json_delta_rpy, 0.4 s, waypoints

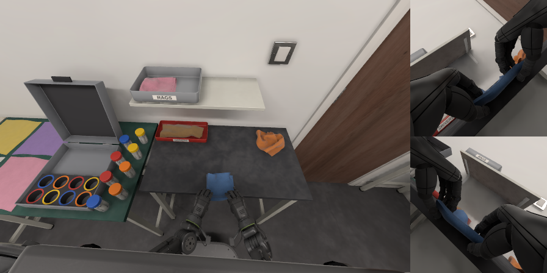R 351 -85 7, 70 32 -64, 58 26 77, 10, tips 13 28 105, 17 50 106, 4 49 106, -11 47 102, -23 76 92. L 351 -4 6, 71 -28 -64, -60 24 -77, 8, tips 13 -29 105, 18 -49 106, 4 -49 106, -11 -48 103, -23 -50 92. Base. Camera 126 4 709, 63 4 -78, 6 -100 0

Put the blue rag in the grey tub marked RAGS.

{"right": {"position": {"x": 0.0, "y": 0.0, "z": 2.0}, "grip": 0.00, "thumb": {"thumb_x": -0.4, "thumb_y": 8.5, "thumb_z": -0.7}, "index": {"index_x": 0.1, "index_y": -8.5, "index_z": -0.2}, "middle": {"middle_x": -0.1, "middle_y": -9.5, "middle_z": -0.4}, "ring": {"ring_x": 0.0, "ring_y": -8.6, "ring_z": 0.4}, "little": {"little_x": 0.5, "little_y": 0.2, "little_z": 0.0}}, "left": {"position": {"x": 1.6, "y": -0.4, "z": 0.4}, "grip": 0.00, "thumb": {"thumb_x": 0.0, "thumb_y": -9.6, "thumb_z": -0.2}, "index": {"index_x": 0.1, "index_y": 9.8, "index_z": -1.0}, "middle": {"middle_x": 0.0, "middle_y": 8.8, "middle_z": -0.2}, "ring": {"ring_x": 0.0, "ring_y": 9.6, "ring_z": -0.4}, "little": {"little_x": -0.1, "little_y": 8.0, "little_z": 0.1}}, "base": {"forward": -0.1, "left": 0.0, "turn_left": 0.0}}
